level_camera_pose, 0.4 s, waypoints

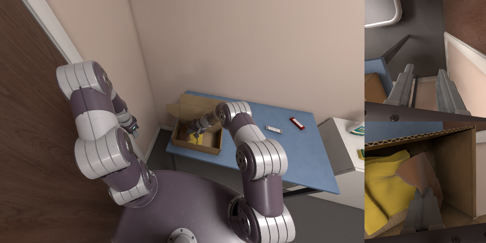R 44 790 461, -52 85 12, -82 -53 21, 3. L -272 674 381, 0 100 1, -83 0 56, 37. Base. Camera 1676, 0 82 57, 100 0 0
R511698365448585512418447521003 L432669345500600501417500556037 B500500500

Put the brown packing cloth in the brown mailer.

R517704364447584513419445521000
